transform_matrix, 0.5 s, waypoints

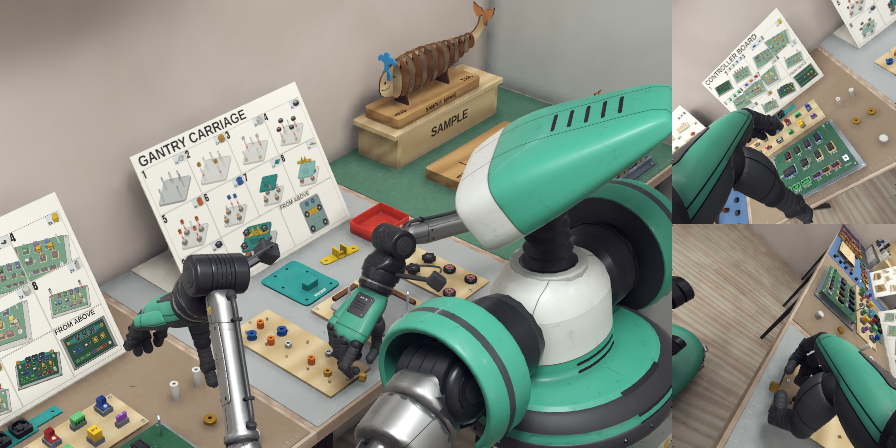R 372 10 866, 0 0 -100, -7 100 0, 12, tips 18 28 106, 17 66 108, 7 44 74, -10 41 66, -21 39 60. L 363 380 1115, 0 0 -100, -100 0 0, 96, tips 15 12 123, 21 -106 124, 4 -106 125, -13 -107 122, -28 -104 102. Base. Camera -592 1088 2065, 58 -61 -53, -73 -68 -1
right matrix: -0.998 -0.068 -0.002 0.372 -0.068 0.998 -0.004 0.010 0.002 -0.004 -1.000 0.866; gripper: 0.012; thumb: 0.018 0.028 0.106; index: 0.017 0.066 0.108; middle: 0.007 0.044 0.074; ring: -0.010 0.041 0.066; little: -0.021 0.039 0.060
left matrix: 0.000 -1.000 0.000 0.363 -1.000 0.000 -0.001 0.380 0.001 0.000 -1.000 1.115; gripper: 0.096; thumb: 0.015 0.012 0.123; index: 0.021 -0.106 0.124; middle: 0.004 -0.106 0.125; ring: -0.013 -0.107 0.122; little: -0.028 -0.104 0.102
base: 0.000 0.000 0.000

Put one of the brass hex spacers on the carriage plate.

right matrix: -0.998 -0.070 -0.002 0.373 -0.070 0.998 -0.001 0.008 0.002 -0.001 -1.000 0.838; thumb: 0.017 0.028 0.106; index: 0.017 0.065 0.108; little: -0.021 0.039 0.059
left matrix: 0.000 -1.000 0.000 0.363 -1.000 0.000 0.000 0.380 0.000 0.000 -1.000 1.115
